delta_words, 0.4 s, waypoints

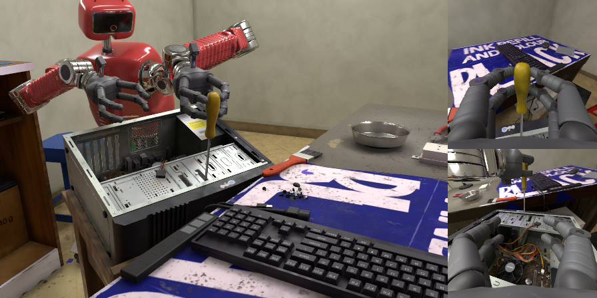R -241 237 1018, 76 31 -57, -63 13 -76, 70, tips 18 -43 146, 18 43 147, -18 43 147, -18 -43 147. L -29 193 824, 39 27 -88, -92 2 -40, 20, tips 18 17 146, 18 -18 145, -18 -17 146, -18 17 145. Camera 1104, -1 33 94, 100 2 0

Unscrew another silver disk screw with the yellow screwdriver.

R down 1 tipaway 0 open 1t500499501i500500500m500500500r500500500 L right 2 up 2 tipnear 1 cw 8 tipleft 3 close 15t500474487i501537479m500537479r500463477
